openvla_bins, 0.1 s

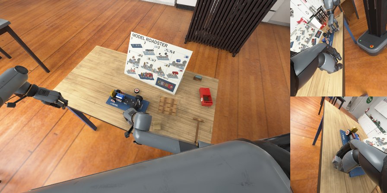R -88 149 748, -1 54 84, -62 -67 42, 12, tips 16 31 123, 24 58 125, 6 60 124, -13 40 61. L -486 57 711, 0 54 84, -100 4 -3, 11, tips 17 -41 123, 25 -68 125, 6 -68 125, -14 -43 56. Base. Head -13 58. Camera 735, 0 -53 -85

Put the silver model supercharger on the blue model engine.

127 119 118 128 130 132 0 128 128 128 128 128 128 128 128 128 128 128 128 128 128 128 128 128 128 28 128 128 128 128 128 128 128 128 128 128 128 128 128 128 128 128 128
